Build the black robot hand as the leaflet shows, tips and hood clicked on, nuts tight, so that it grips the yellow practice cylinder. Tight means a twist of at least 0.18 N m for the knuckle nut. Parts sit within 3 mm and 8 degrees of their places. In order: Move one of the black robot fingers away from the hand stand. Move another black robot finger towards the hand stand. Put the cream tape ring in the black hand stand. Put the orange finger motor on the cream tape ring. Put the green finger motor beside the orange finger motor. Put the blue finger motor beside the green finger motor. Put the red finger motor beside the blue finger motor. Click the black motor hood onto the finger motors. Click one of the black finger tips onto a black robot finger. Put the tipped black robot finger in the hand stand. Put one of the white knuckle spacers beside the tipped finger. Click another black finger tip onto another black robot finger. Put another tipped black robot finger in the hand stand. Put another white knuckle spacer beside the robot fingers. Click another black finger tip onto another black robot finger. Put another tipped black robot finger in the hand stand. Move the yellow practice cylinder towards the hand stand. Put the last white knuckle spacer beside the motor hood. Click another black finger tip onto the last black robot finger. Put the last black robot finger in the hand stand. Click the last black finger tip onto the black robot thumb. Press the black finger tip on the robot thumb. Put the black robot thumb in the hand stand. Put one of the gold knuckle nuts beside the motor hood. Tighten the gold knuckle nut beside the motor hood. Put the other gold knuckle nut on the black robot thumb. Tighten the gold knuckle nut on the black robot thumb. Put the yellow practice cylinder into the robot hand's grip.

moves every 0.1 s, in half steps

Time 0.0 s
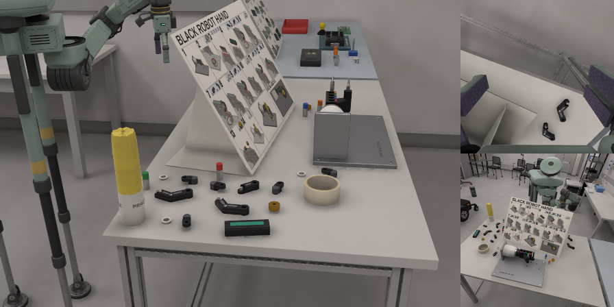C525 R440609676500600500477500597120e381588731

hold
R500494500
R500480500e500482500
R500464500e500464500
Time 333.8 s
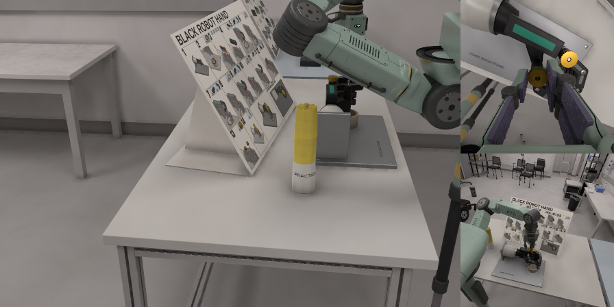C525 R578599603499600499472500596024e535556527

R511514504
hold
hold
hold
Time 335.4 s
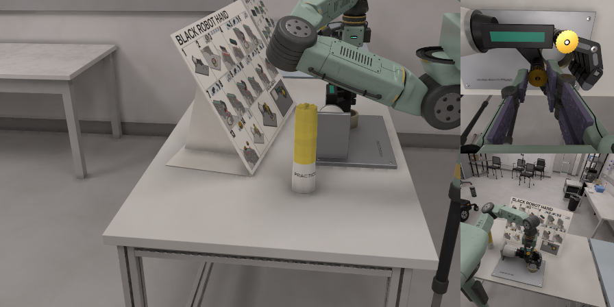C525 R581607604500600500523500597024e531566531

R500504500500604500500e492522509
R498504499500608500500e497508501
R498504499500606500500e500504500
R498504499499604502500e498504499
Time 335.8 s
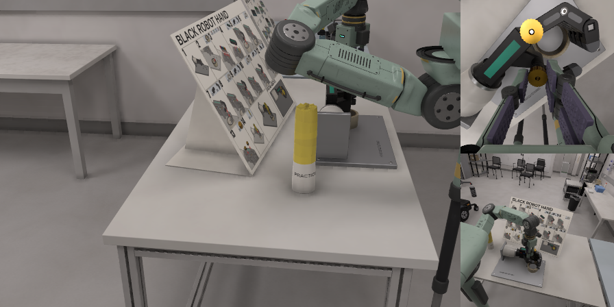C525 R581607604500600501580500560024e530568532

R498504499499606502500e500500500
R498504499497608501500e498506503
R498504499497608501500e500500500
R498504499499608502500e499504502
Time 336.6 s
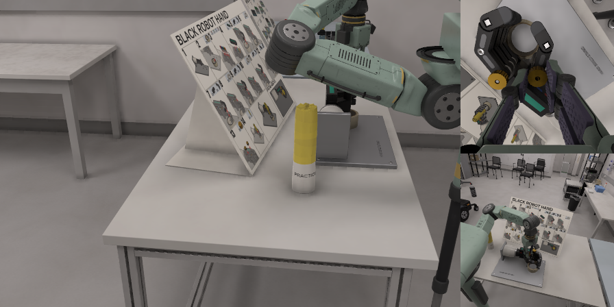C525 R581607604500600501551501414024e530568532

R498504499499604502500e500498500
R498504499499604502500e498506503
R498504499499608502500e500500500
R498502499499604502500e500502500
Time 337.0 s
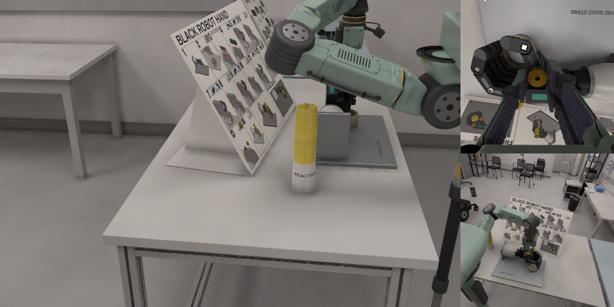C525 R581607604500600501476501403024e530568533

R498502499499606502500e501502503
R497502501497608501500e500498500
R499502502497606501500e497502501
R500502500499604502500e500498500
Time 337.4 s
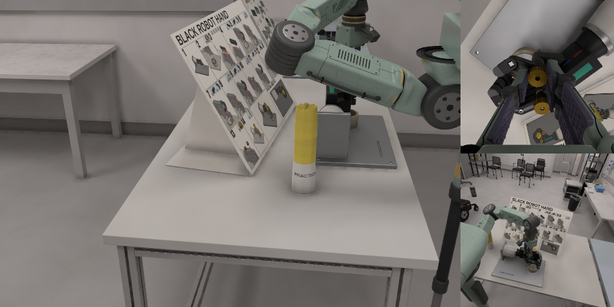C525 R581607604500600500414500449024e530569533

R500502500500606500500e499502502
R500502500500606500500e500502500
R500502500500606500500
R500502500500598500500
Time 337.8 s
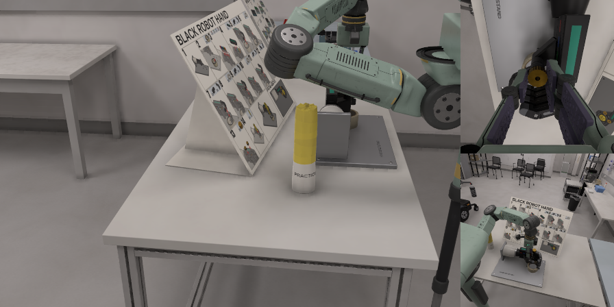C525 R581607604500600500403500524024e530570534

R500502500500562500500e494526515
R500502500500522500500
hold
hold
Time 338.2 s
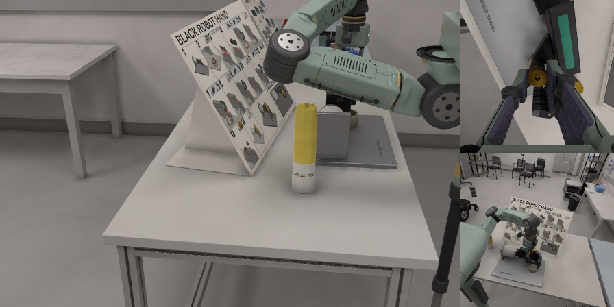C525 R581607604500600500409500542024e529574536

R500502500500500500514
R500502500499500502506
hold
R500500500500498500500
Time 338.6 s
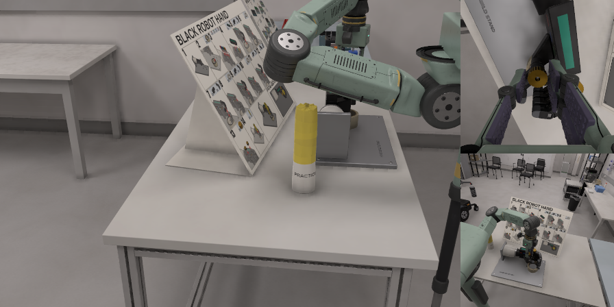C525 R581607604499600500409499542030e529574536

R500500500501492498500
R500500500500454500500
R499500502500412500500
R499498502502392501500
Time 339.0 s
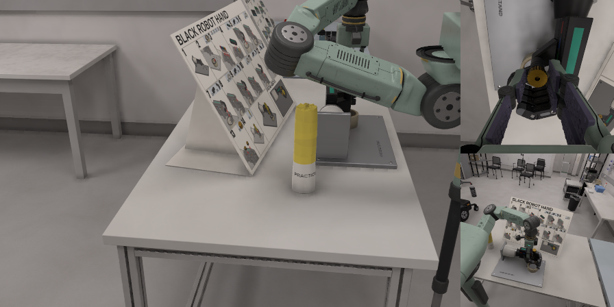C525 R581607604500600500400500499030e530569534

R498500499502390501500
R498500499501390498500
R500500500501392498500e510474483
R500498500500390500500e499500497
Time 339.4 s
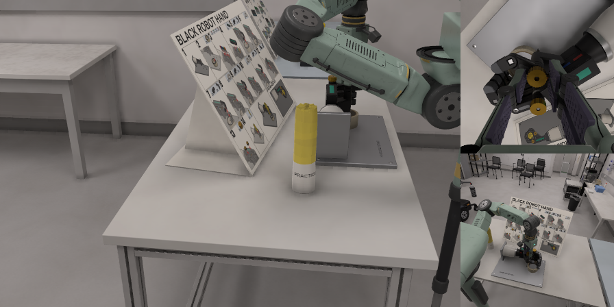C525 R581607604499600500433500425030e533559529

R500500500500388500500e501498498
R498500499501390498500e503494495
R498500499501388498500e498504499
R500500500500390500500e495510504
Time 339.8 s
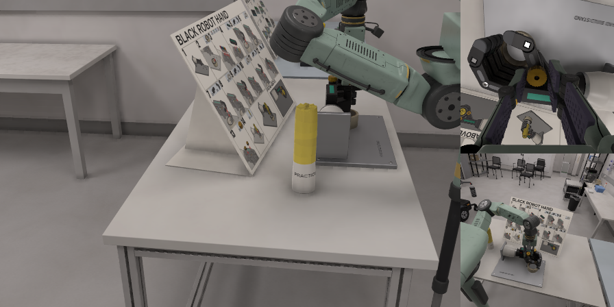C525 R581607604500600500510500401030e533560528

R500500500500390500500e502498501
R500500500502388501500e503496499
R501500498502390501500e499504502
R501500498500390500500e499504502
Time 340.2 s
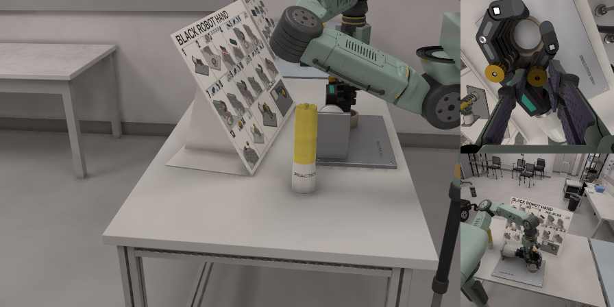C525 R581607604499600500581501441030e533560528

R500500500501390498500e500500500
R500498500501392498500e501498498
R500500500500392500500e502496501
R500500500500388500500e502498501
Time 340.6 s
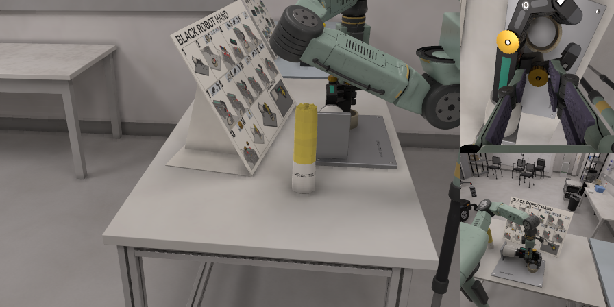C525 R581607604500600500598500519030e533559528

R502500501500390500500e498506503
R500500500500388500500e500498500
R500500500500390500500e501494498
R500500500500390500500e499502502
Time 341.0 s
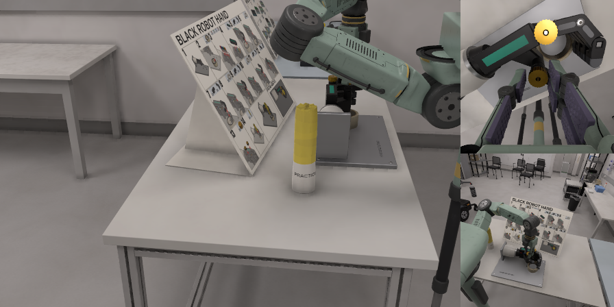C525 R581607604500600500552500585030e533559528

R500500500500390500500e496510502
R500498500500388500500e501498498
R500500500500396500470e500500500
R500500500500438500500e496508502
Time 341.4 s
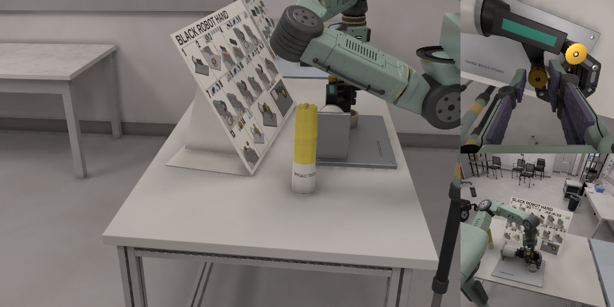C525 R581607604500600500484500599030e533560528

R502500501500478500500
R500500500500496500500
hold
hold
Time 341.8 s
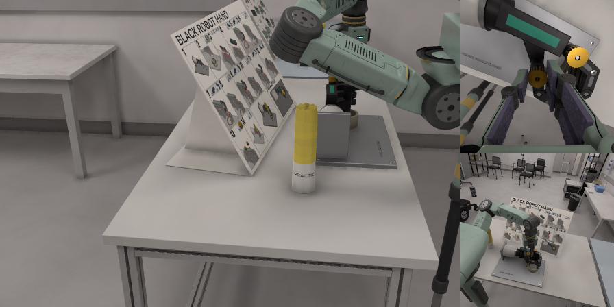C525 R581607604500600500474500596024e533560529

R500500500500508500500
R500500500500544500500
R500500500500584500500e483546522
R500500500500600500500
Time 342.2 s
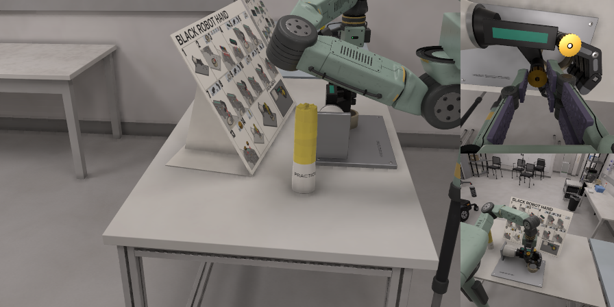C525 R581607604500600500506500600024e531565531

R500500500500604500500e493524512
R500500500500604500500e501498498
R500500500500604500500e500502500
R500500500500606500500e500500500
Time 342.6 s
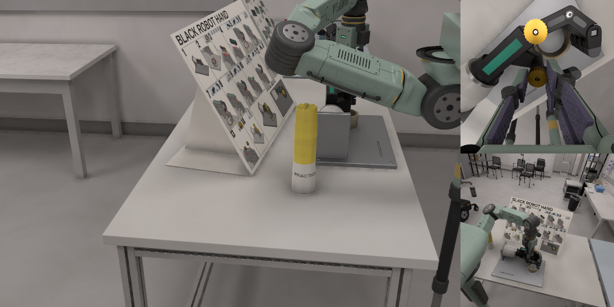C525 R581607604500600500574500567024e530568533

R500500500500606500500e502492497
R500500500500606500500e501496498
R500500500500606500500e501498498
R498500499500606500500e499504502
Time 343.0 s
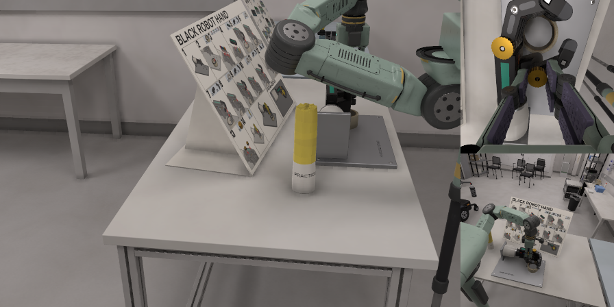C525 R581607604500600500599500485024e530568532

R498500499499606502500e499502502
R498500499499606502500e500498500
R498500499500604500500e499504502
R498500499500606500500e501498498
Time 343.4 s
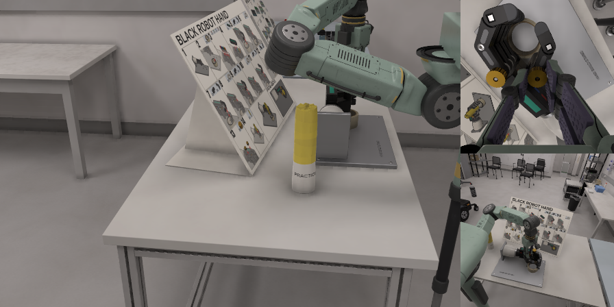C525 R581607604500600500559500419024e530569533

R498500499499604502500e500500500
R498500499499604502500e499502502
R498500499499604502500e500498500
R498500499499606502500e501496498
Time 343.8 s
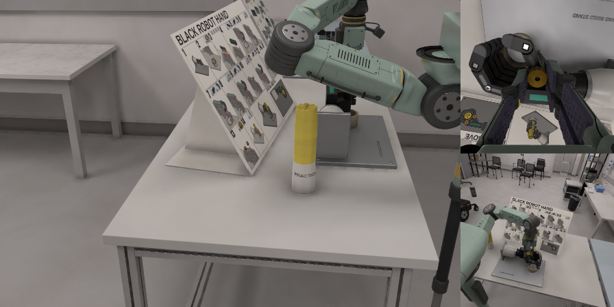C525 R581607604500600500494500400024e530568533

R498500499500604500500e502494497
R498500499500606500500e502494497
R498500499499604502500e499502502
R498500499499602502500e500500500
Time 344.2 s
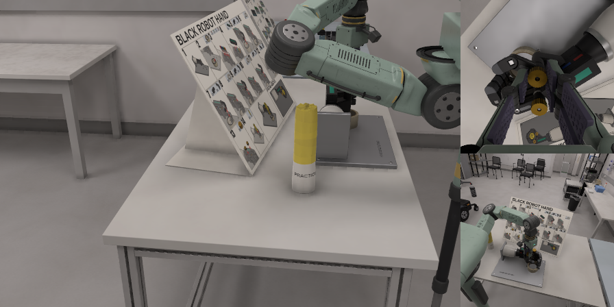C525 R581607604500600500425500434024e530568533

R498500499499604502500e498502499
R498500499499604502500e500500500
R498500499499606502500
R498500499499602502500e493528517
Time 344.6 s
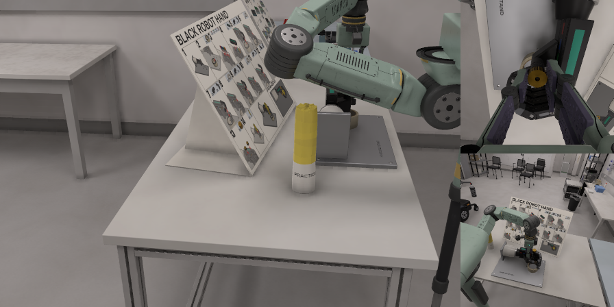C525 R581607604500600500400500506024e529570534

R498500499500598500500e497510505
R498500499500562500500
R500500500499520502500
hold
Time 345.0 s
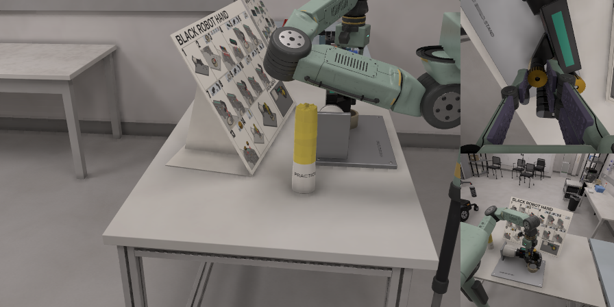C525 R581607604500600500414500551024e529572535

R498500499500500500500
hold
R498500499500500500515
R500500500500500500506
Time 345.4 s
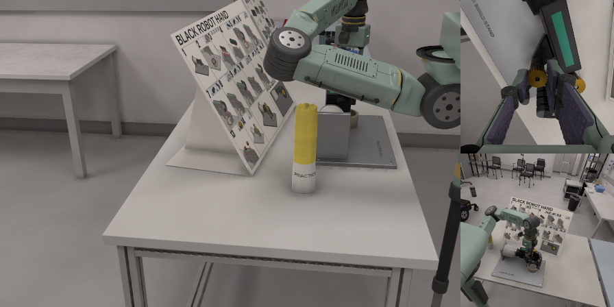C525 R581607604500600500414500551027e529572535

hold
R500500500
R500500500500492500500
R500500500500456500500
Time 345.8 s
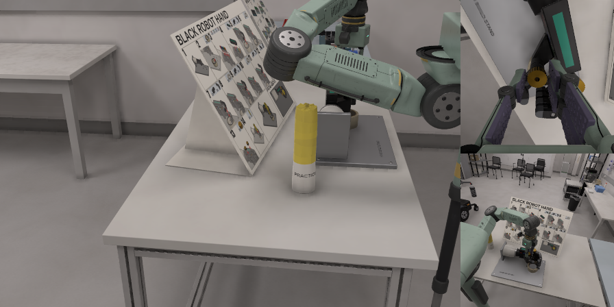C525 R581607604500600500411500545030e529572535

R500500500500418500500e512454475
R500500500500400500500
R500500500500394500500
R500498500502394501500e510470483
